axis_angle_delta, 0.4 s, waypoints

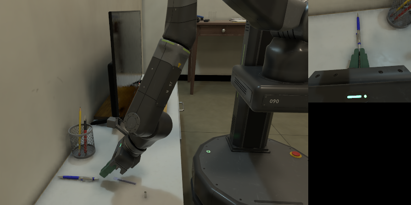R 303 -577 34, 0 -67 -74, -100 0 0, 3. Camera 823 -389 481, -92 -7 -39, -7 100 -1

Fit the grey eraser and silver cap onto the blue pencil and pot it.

position: 0.1 -0.4 -1.2; rotation: -0.42 0.11 0.90 0.1; gripper: 0.0
